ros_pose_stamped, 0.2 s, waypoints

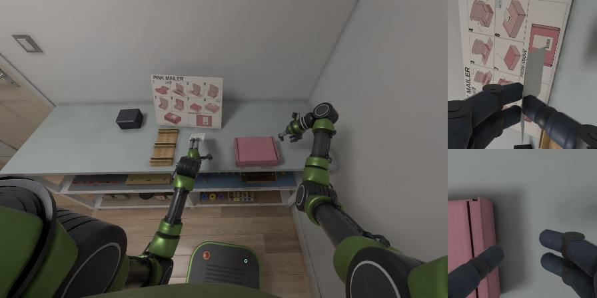R 690 -257 912, 24 5 -97, 18 -98 0, 31, tips 0 -25 146, 12 23 147, -12 24 147. L 596 210 934, 97 16 -17, -17 -3 -99, 0, tips 0 7 144, 12 -6 146, -12 -5 146. Base. Head 7 54. Camera 106 8 1586, 58 7 -81, 12 -99 0
right_pose: {position: {x: 0.6895, y: -0.2575, z: 0.9121}, orientation: {x: -0.988, y: -0.088, z: -0.123, w: 0.013}}
right_gripper: {position: 0.0314}
right_thumb: {thumb_x: 0.0000, thumb_y: -0.0250, thumb_z: 0.1456}
right_index: {index_x: 0.0115, index_y: 0.0235, index_z: 0.1466}
right_middle: {middle_x: -0.0115, middle_y: 0.0235, middle_z: 0.1466}
left_pose: {position: {x: 0.5958, y: 0.2102, z: 0.9335}, orientation: {x: -0.583, y: 0.495, z: -0.416, w: 0.492}}
left_gripper: {position: 0.0000}
left_thumb: {thumb_x: 0.0000, thumb_y: 0.0068, thumb_z: 0.1443}
left_index: {index_x: 0.0115, index_y: -0.0062, index_z: 0.1459}
left_middle: {middle_x: -0.0115, middle_y: -0.0054, middle_z: 0.1462}
base: {forward: 0.0000, left: 0.0000, turn_left: 0.000}
head: {pan: 0.121, tilt: 0.948}

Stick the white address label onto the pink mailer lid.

right_pose: {position: {x: 0.6896, y: -0.2572, z: 0.9121}, orientation: {x: -0.988, y: -0.088, z: -0.123, w: 0.013}}
right_gripper: {position: 0.0313}
right_thumb: {thumb_x: 0.0000, thumb_y: -0.0252, thumb_z: 0.1459}
right_index: {index_x: 0.0115, index_y: 0.0238, index_z: 0.1467}
right_middle: {middle_x: -0.0115, middle_y: 0.0239, middle_z: 0.1467}
left_pose: {position: {x: 0.5967, y: 0.1444, z: 0.9318}, orientation: {x: -0.581, y: 0.494, z: -0.418, w: 0.494}}
left_thumb: {thumb_x: 0.0000, thumb_y: -0.0023, thumb_z: 0.1402}
left_index: {index_x: 0.0115, index_y: 0.0016, index_z: 0.1424}
left_middle: {middle_x: -0.0115, middle_y: 0.0053, middle_z: 0.1412}
base: {forward: 0.0000, left: 0.0001, turn_left: 0.000}
head: {pan: 0.118, tilt: 0.948}
